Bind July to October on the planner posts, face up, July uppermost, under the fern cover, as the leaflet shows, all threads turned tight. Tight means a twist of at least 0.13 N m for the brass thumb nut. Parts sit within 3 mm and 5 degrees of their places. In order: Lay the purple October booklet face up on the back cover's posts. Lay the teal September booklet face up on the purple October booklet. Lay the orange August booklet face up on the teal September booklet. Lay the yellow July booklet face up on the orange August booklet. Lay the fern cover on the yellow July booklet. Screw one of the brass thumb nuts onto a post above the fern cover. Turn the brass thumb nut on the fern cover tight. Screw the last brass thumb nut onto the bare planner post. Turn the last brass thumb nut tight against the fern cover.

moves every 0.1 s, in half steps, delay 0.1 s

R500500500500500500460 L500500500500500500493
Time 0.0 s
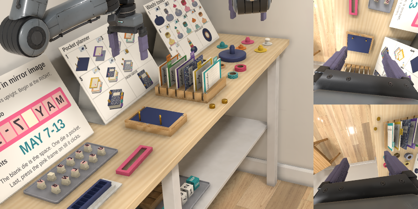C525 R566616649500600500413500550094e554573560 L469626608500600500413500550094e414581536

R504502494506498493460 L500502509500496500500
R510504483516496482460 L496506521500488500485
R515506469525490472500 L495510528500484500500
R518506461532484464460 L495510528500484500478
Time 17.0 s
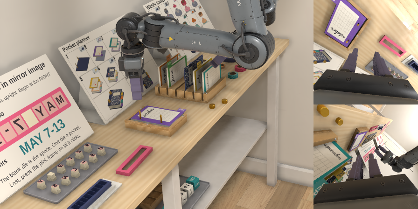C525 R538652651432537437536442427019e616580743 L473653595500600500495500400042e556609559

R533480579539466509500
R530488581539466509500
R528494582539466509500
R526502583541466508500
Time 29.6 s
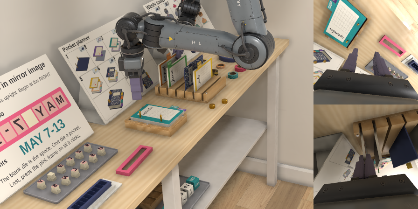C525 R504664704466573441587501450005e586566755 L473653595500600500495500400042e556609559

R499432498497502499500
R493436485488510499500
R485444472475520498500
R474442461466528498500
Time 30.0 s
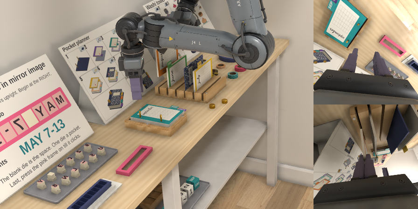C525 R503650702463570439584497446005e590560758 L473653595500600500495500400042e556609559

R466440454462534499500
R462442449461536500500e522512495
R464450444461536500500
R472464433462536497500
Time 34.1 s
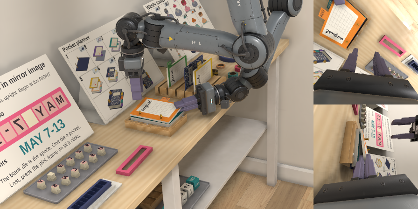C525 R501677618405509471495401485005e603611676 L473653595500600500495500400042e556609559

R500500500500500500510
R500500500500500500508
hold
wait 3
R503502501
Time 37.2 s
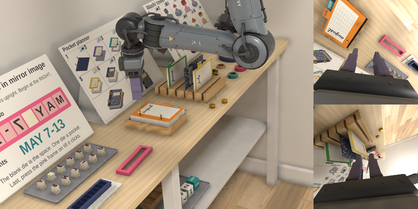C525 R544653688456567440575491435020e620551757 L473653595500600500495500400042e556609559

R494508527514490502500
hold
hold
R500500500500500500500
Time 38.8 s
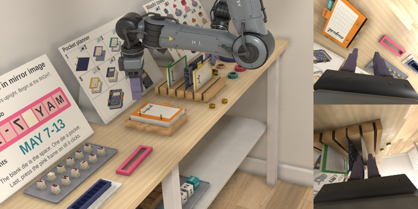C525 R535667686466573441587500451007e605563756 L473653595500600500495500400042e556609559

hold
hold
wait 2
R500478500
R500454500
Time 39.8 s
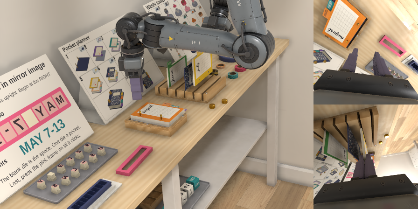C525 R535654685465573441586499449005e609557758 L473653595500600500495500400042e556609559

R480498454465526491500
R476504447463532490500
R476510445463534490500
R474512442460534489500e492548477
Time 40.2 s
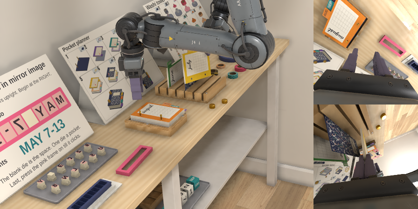C525 R530653675457559432573479435005e609562756 L473653595500600500495500400042e556609559

R471512441460536489500e491554471
R470514439462536488500
R472516438462534488500
R470516439461534491500
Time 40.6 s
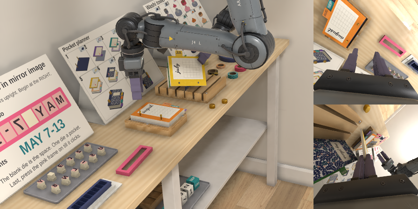C525 R524657662442542430551452429005e607574749 L473653595500600500495500400042e556609559

R469516440461534491500
R470518439460534489500
R469518441462534488500
R469518441462534488500
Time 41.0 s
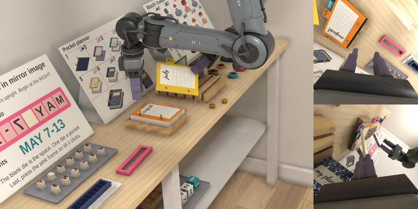C525 R517660648428527437529428437005e608589736 L473653595500600500495500400042e556609559

R469518440462534488500e506560410
R470520439462534488500e503556400
R470520439460534489500e506550390
R472520442463534490500e506542386
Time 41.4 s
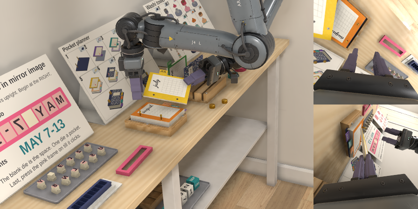C525 R510665635415517451508410456005e609602716 L473653595500600500495500400042e556609559

R475518448467530491500e503530394
R479516457472526491500e500520406
R484512470480520494500
R488510479485514496500
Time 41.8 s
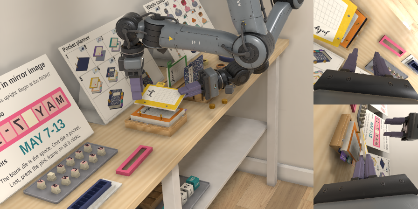C525 R505668625407513467494402479005e610609693 L473653595500600500495500400042e556609559

R492506488490508498500
R497502493
hold
R499500498500500500500
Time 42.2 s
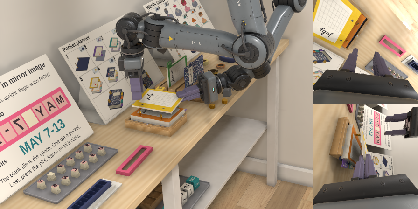C525 R503670622405512471492401485005e609610685 L473653595500600500495500400042e556609559

hold
hold
R498502495498500501500
R492504488497500503500
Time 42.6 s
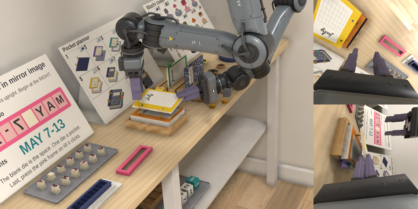C525 R503670622405512471492401485005e609610684 L473653595500600500495500400042e556609559

R489504485
R491506489499500503500
R494506492
R498506495501500502500
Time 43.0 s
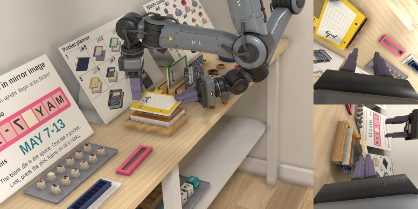C525 R501671619405510471494401486005e607611681 L473653595500600500495500400042e556609559

R498506496
R500508500
R498508501
R500510500
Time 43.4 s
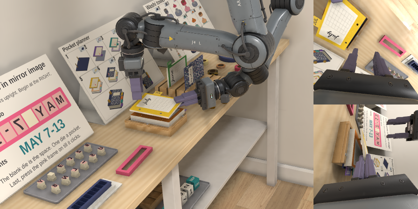C525 R501673619405510471494401486005e605611679 L473653595500600500495500400042e556609559

R500512500
R500512500
R500508500
hold
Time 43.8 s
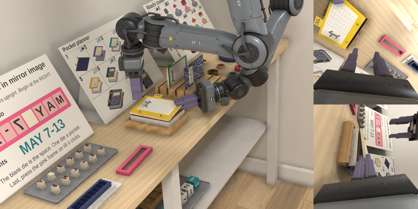C525 R501675619405510471494401486005e604611677 L473653595500600500495500400042e556609559

hold
hold
R500500500500500500510
R500500500500500500508
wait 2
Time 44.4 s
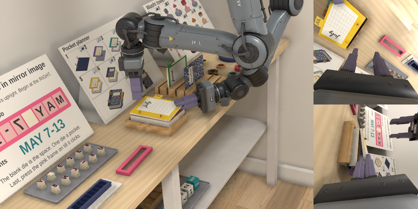C525 R501675619405510471494401486010e604611677 L473653595500600500495500400042e556609559

R508502503
R523502507
R541502513
R553502516
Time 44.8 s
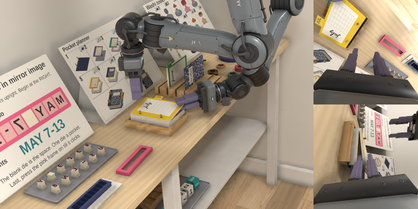C525 R503675619405510471494401486013e606611678 L473653595500600500495500400042e556609559

R555496526508494503507
R546482539522484505500
R536476552534474507500e512482620
R531472559539468509500
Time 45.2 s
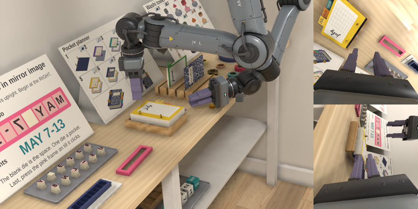C525 R514674625406511467497402478013e614609688 L473653595500600500495500400042e556609559

R530470563542466510500
R531470565542468510500
R531472569539468509500
R528472573539466509500
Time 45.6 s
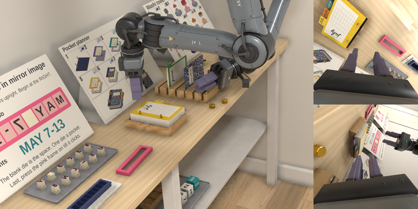C525 R521667638416518449511414450020e614601717 L473653595500600500495500400042e556609560

R527472575542466510500
R527472575542466510500e491420592
R527472575539466509500e493418582
R526472578539468509500e501416570
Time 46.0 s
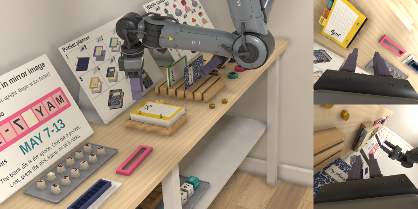C525 R528661655429532437532435431020e613585739 L473653595500600500495500400042e556609559

R527474580541468508500
R525478581541466508500
R519480581541466508500
R517482582542468510500
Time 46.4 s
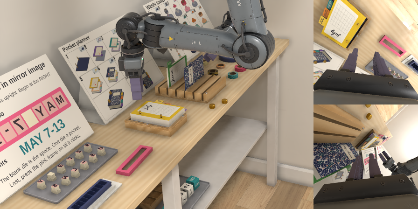C525 R534655672443548434553460425020e614566752 L473653595500600500495500400042e556609559

R512488580540468511500
R504494582541466508500
R496498574536470508500
R495504562529476507500
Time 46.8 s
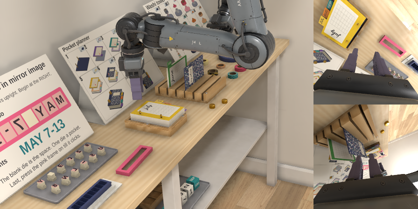C525 R537652691455565439573488433020e616554757 L473653595500600500495500400042e556609559

R496506539521484502500
R496502515509492500500
hold
R500500500
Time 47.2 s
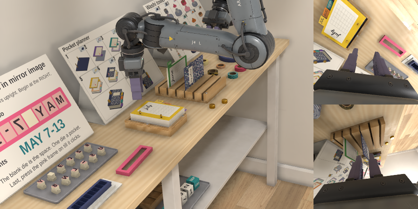C525 R536653700461573444582500442020e616551759 L473653595500600500495500400042e556609559

hold
R495506498500498500500
R487514490500492500500
R477522484500488500500
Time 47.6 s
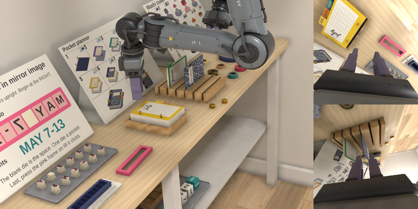C525 R535653700461573444582500443020e615551759 L473653595500600500495500400042e556609559

R473530479501488502500
R476534476501492502500
R483534472502496499500
R487530475
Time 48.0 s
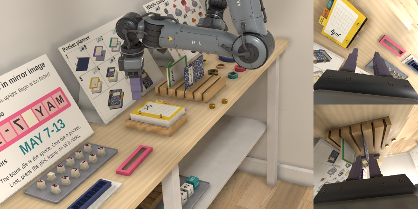C525 R530660695465573441586501450020e607559758 L473653595500600500495500400042e556609559

R489524481500500500500e476518495
R492516488500500500480
R495508494
R498506496
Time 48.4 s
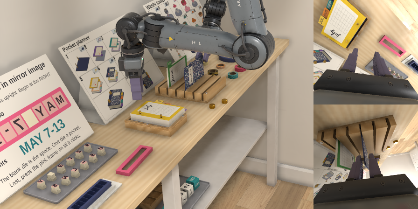C525 R528665691466573441587500450020e602563756 L473653595500600500495500400042e556609559

hold
hold
hold
hold
R502476499
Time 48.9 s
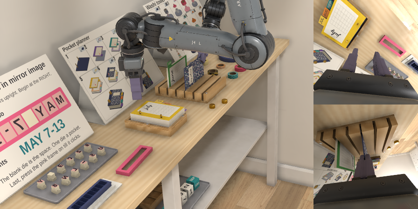C525 R527666690466573441587500450002e602564756 L473653595500600500495500400042e556609559

R502452499
R501438502
R499434498497502499500
R495454485488510497500
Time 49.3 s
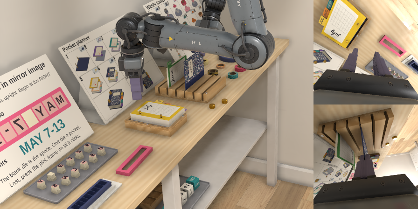C525 R528657691466573441587500450002e605559758 L473653595500600500495500400042e556609559

R491482469475520494500
R484500455466528493500
R483506446463532490500
R483510442460534489500
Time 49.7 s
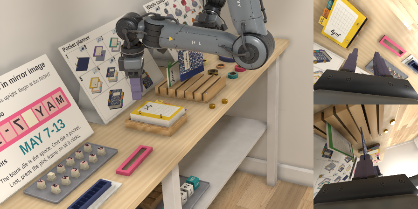C525 R525651685460565435579488439002e607560757 L473653595500600500495500400042e556609559

R479512439461534491500
R479512437461534491500
R479514437460534489500
R480516436460534489500e499558459
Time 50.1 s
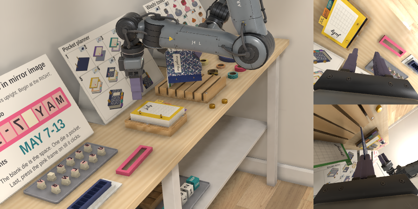C525 R521654671447548430560462429002e607571752 L473653595500600500495500400042e556609559

R478516435462534488500
R478518435462534488500
R478520435461534491500
R480520435461536491500
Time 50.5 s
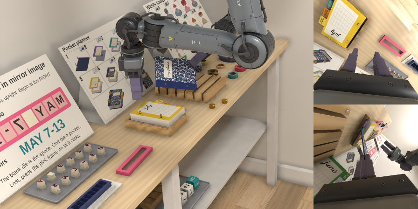C525 R516657657433532433537437432002e607584741 L473653595500600500495500400042e556609559

R478520435462536488500
R479520437462534488500
R479522437460534489500
R480524435460534489500e507552392
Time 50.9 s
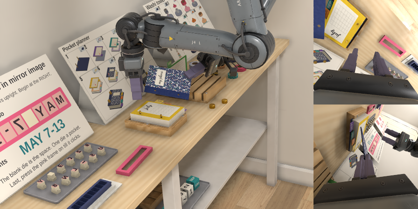C525 R511662643419520445515416447002e610599722 L473653595500600500495500400042e556609559

R480524435462534488500
R480520445467530491500
R486518454473524493500
R490514467480518494500
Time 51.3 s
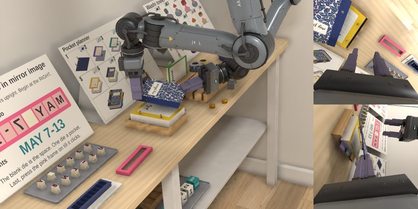C525 R506667629408513462498404472002e611608698 L473653595500600500495500400042e556609559

R492510477485514496500
R494506487492508497500
R497504493497504497500
R499502498497502499500
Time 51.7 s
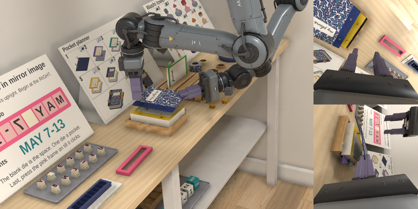C525 R505669624405512471492402485002e611610686 L473653595500600500495500400042e556609559

hold
hold
hold
R494500492
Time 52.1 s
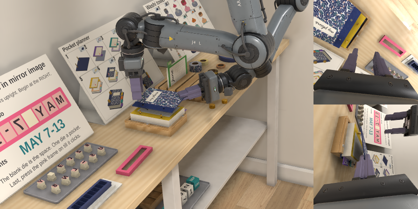C525 R504670624405512472491401486002e611610685 L473653595500600500495500400042e556609559

R491502484498498501500
R489504481
R491506484
R493506490498500501500
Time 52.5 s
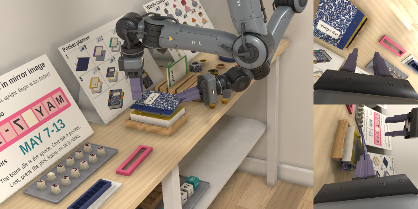C525 R503670620405512471492401487002e609611683 L473653595500600500495500400042e556609559

R495506494
R498506496
R499508498
R500510500
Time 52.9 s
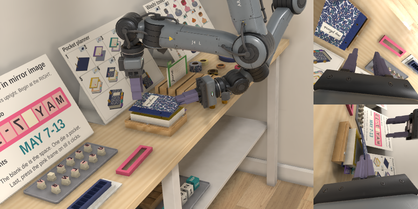C525 R502672619405511471492401487002e607611680 L473653595500600500495500400042e556609559

R500510500
R500508500
hold
hold
